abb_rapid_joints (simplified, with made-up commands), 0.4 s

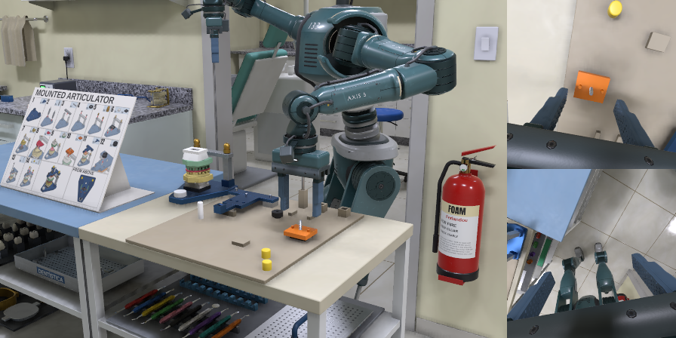R joints 117 37 -92 106 -65 97 -109, 398 -124 1191, 0 0 -100, 0 -100 0, 110. L joints 105 113 -116 103 82 -80 43, 240 579 936, 0 0 -100, 77 -64 0, 66. Torso joints 461. Base. Camera 416 1707 1332, -7 -96 -26, -100 8 -2
T_ROB_R: MoveAbsJ [117.0,36.6,-92.4,106.2,-65.2,97.0,-109.3], v10, fine, tool0;
T_ROB_R: g_MoveTo 110.0;
T_ROB_L: MoveAbsJ [104.9,113.0,-115.8,103.4,81.6,-79.9,42.7], v10, fine, tool0;
T_ROB_L: g_MoveTo 66.3;
Set_torso [461.2];
Set_base [0.0,0.0,0.0];

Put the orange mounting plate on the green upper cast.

T_ROB_R: MoveAbsJ [116.9,36.7,-92.5,106.4,-65.4,96.8,-109.2], v10, fine, tool0;
T_ROB_L: MoveAbsJ [105.2,112.9,-117.4,102.8,81.3,-78.7,42.5], v20, fine, tool0;
Set_torso [463.0];
